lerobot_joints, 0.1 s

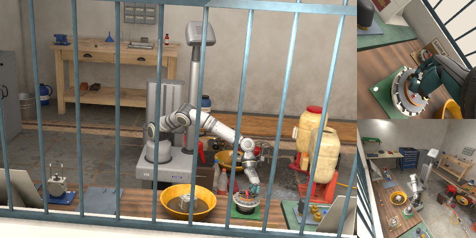R joints -36 48 36 73 -67 54 79, 417 466 886, 0 1 -100, 97 26 0, 4, tips 14 26 90, 15 49 91, 5 37 53. Torso joints 484. Base. Camera 1966 224 1796, -93 -6 -35, -9 99 5
{"j1.pos": -36.5, "j2.pos": 47.5, "j3.pos": 35.7, "j4.pos": 72.7, "j5.pos": -67.0, "j6.pos": 53.6, "j7.pos": 78.5, "grip.pos": 5, "thumb_x.pos": 14.4, "thumb_y.pos": 26.3, "thumb_z.pos": 89.9, "index_x.pos": 15.3, "index_y.pos": 49.0, "index_z.pos": 90.9, "middle_x.pos": 5.4, "middle_y.pos": 37.4, "middle_z.pos": 52.9, "t1.pos": 484.3, "forward.pos": 0.0, "left.pos": 0.0, "turn_left.pos": 0.0}

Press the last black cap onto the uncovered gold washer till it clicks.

{"j1.pos": -36.5, "j2.pos": 47.5, "j3.pos": 35.7, "j4.pos": 72.7, "j5.pos": -67.0, "j6.pos": 53.6, "j7.pos": 78.6, "grip.pos": 0, "thumb_x.pos": 15.4, "thumb_y.pos": 31.3, "thumb_z.pos": 88.9, "index_x.pos": 16.3, "index_y.pos": 45.0, "index_z.pos": 89.9, "middle_x.pos": 5.4, "middle_y.pos": 37.5, "middle_z.pos": 52.9, "t1.pos": 484.3, "forward.pos": 0.2, "left.pos": 0.2, "turn_left.pos": 0.0}
